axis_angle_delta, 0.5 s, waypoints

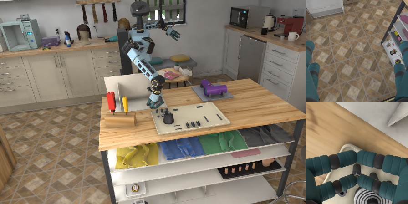R 31 -616 38, -12 21 -97, 87 49 0, 0, tips 19 -6 108, 19 6 108, -19 8 108, -19 -8 108. L 463 276 316, 75 -25 -61, -32 -95 0, 112, tips 19 66 131, 19 -66 131, -19 -66 131, -19 66 131. Base. Camera -185 -1964 793, 14 88 -46, 98 -18 -6

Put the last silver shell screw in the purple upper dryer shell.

right position: 0.0 0.0 2.9; rotation: 1.00 -0.07 -0.02 0.1; thumb: 0.0 0.1 0.0; index: 0.0 0.0 0.0; middle: 0.0 -0.1 -0.1; ring: 0.0 0.2 -0.1
left position: 0.0 0.0 0.0; rotation: -0.99 0.11 -0.05 0.1; thumb: 0.0 0.0 0.0; ring: 0.0 0.0 0.0
base: 0.0 0.0 0.0
